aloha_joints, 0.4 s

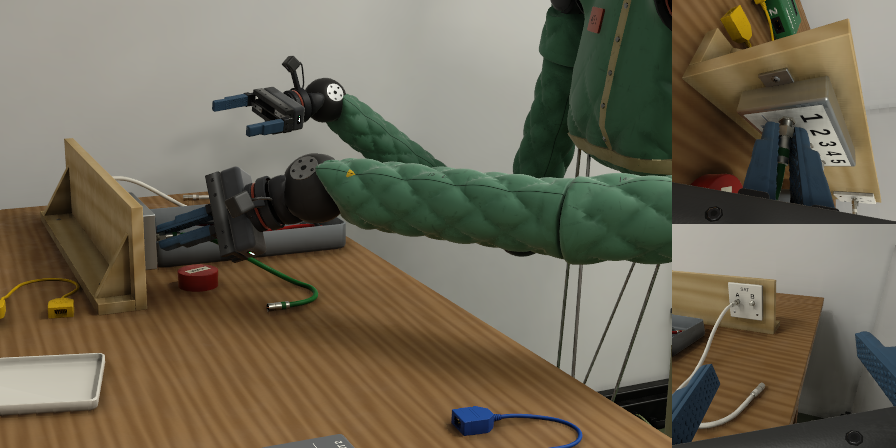R joints 1 16 14 125 57 -49 136, 725 -347 136, 91 41 -7, 41 -87 27, 110. L joints 48 55 -61 106 17 -30 -66, 894 269 81, 87 -35 -34, 10 -56 82, 10. Torso joints 641. Camera 977 1632 452, -21 -94 -25, -98 22 0
[0.839, 0.969, -1.072, 1.856, 0.296, -0.520, -1.143, 0.09, 0.019, 0.276, 0.251, 2.174, 0.989, -0.853, 2.371, 1.00, 0.641]

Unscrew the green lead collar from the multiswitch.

[0.855, 0.973, -1.092, 1.865, 0.302, -0.546, -1.164, 0.23, 0.019, 0.276, 0.251, 2.174, 0.989, -0.853, 2.370, 1.00, 0.641]
